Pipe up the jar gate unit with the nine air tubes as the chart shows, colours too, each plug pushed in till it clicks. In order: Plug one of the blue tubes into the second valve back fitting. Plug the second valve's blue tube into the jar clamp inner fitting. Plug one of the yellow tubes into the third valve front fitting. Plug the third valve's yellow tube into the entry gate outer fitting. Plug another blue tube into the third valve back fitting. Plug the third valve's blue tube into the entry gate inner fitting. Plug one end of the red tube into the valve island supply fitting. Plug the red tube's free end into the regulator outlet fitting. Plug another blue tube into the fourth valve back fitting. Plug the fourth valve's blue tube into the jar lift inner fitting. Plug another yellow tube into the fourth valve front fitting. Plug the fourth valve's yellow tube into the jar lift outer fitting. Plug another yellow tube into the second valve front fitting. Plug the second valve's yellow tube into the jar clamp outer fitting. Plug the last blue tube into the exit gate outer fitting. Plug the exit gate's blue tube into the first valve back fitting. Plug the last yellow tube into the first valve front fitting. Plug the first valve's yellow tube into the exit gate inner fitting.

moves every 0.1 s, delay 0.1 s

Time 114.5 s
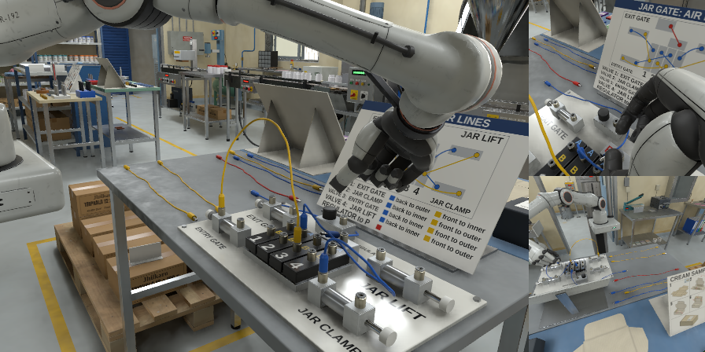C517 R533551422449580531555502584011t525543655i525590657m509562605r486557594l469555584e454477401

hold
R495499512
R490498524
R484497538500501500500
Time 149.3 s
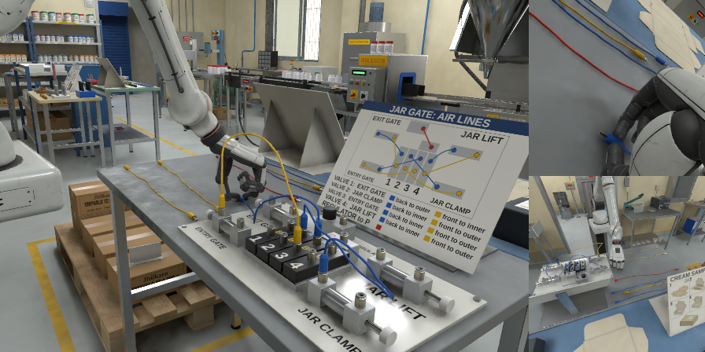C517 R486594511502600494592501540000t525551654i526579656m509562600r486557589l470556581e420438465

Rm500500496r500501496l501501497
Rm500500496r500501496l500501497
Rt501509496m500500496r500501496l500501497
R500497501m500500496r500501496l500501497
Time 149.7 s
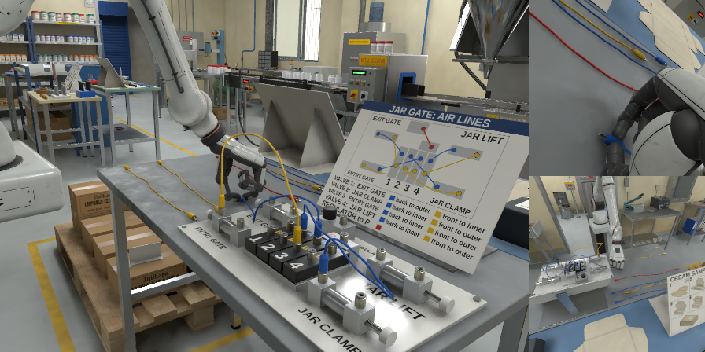C517 R486594511502600494592501540000t525551654i527579657m509562594r486558584l470558576e420438465

R501492503
R502491506i501491495m500502498r499502498l500501498
R503494509
R503499509
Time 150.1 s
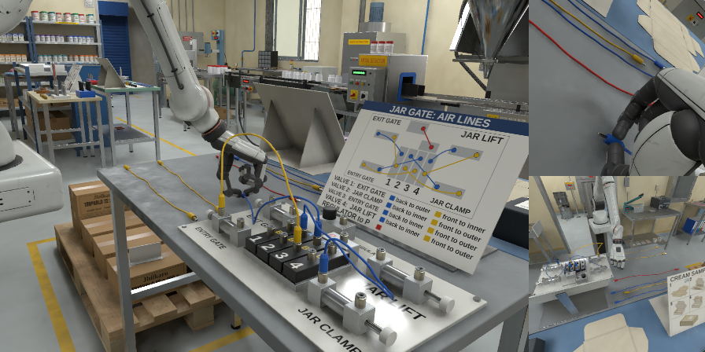C517 R487591513502600494592501540000t524551654i526579657m509563590r486559581l469559573e419437465

R503502507m500501499r500502499l500500499
R502504504
R501504502
R500504500
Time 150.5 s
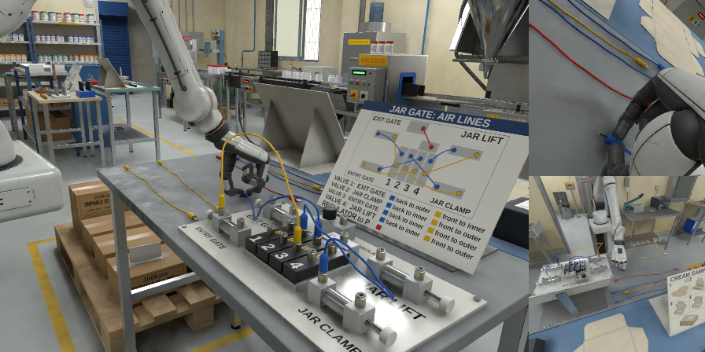C517 R489593516502600494592501539000t524551654i526579657m509564589r486561580l469559572e420439467

hold
hold
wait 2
Rt501505498i501495497
R499498499t500501500i500499500
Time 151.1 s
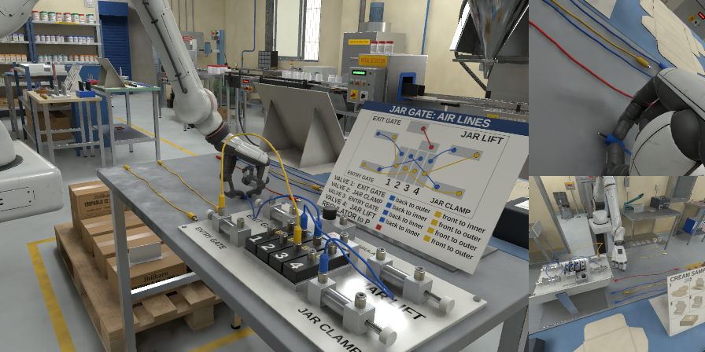C517 R489594516502600494592501539000t524551654i526579657m509564589r486561580l469559572e420440467

Rt500499500i500501500
R500497500t500498500i500502500
R500496499t500498499i500502499
R500493499t500497500i500502500
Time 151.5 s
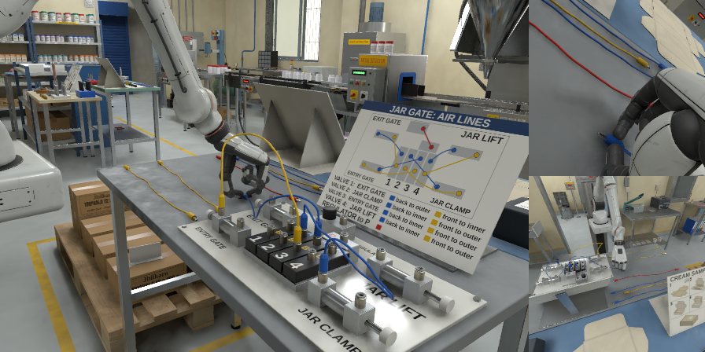C517 R489593516502600494592501540001t524550655i526580657m509564589r486561580l469559572e420439467

R500488498501500501500t500493500i499509500m500499505r500499502l500499502
R501483497503500501500t500495500m500499508r500500505l501497508
R501486497506500502500m500499508r500498506l501498505
R501491497507500503500m499500508r500495506l502497505
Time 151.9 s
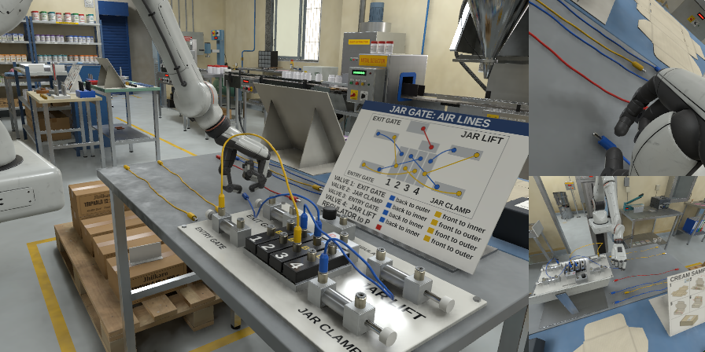C517 R489589516501600496592500540011t524544654i525588657m509563594r486560582l469558575e418436464

R501495496506500503500m499499507r500497506l501498504
R501496496506500503500m500500503r500498505
R501497497506500503500m500500503l500500503
R501497497505501502500m500500503r500500503
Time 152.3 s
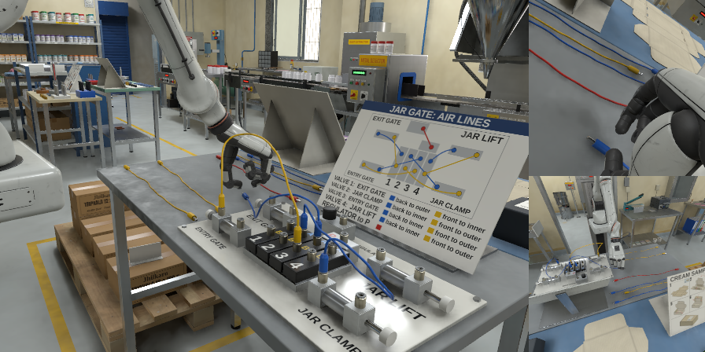C517 R489586515497600506592500540012t524543654i525590657m509562602r486557590l470555582e419435460

R501497497505501502500l501501502
R501497496506500503500t500500501r500501502
R502497496507500503500
R502497496507500503500l500500501
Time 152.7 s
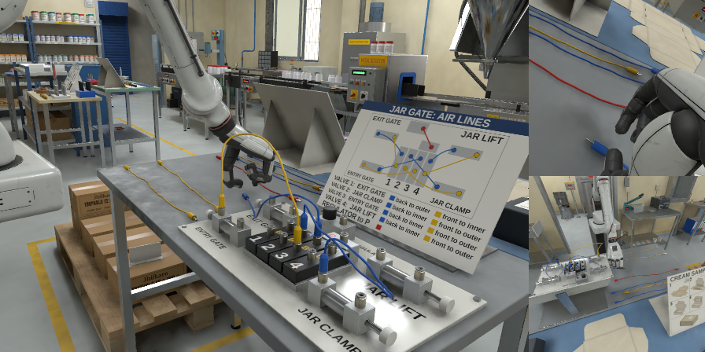C517 R490585514494599514592500539012t524543654i525590657m509562605r486557593l470555584e420434457

R502498495508500503500
R502499494509500504500
R504500492512500505500
R505500490514500506500
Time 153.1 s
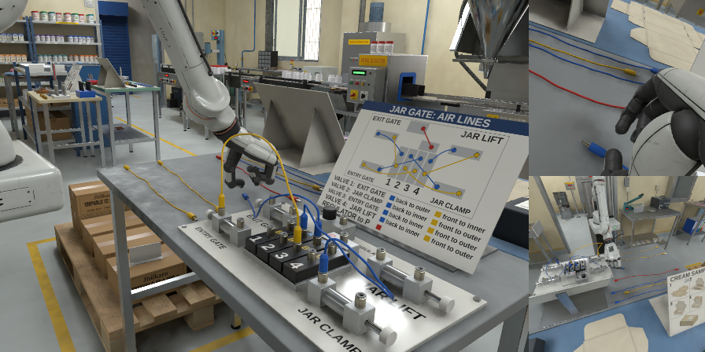C517 R490584513489596525592500539012t524543655i525590657m509562605r486557594l470555585e423435454

R506502487512500506500
R506503487508500504500
R503502491505501502500
hold
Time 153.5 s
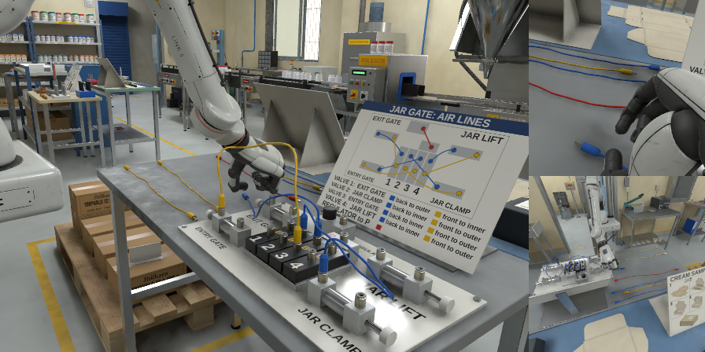C517 R492585510482590540592500539012t524543655i525590657m509562605r486557594l470555585e430438448

R499499499
hold
hold
R492507513499504500500
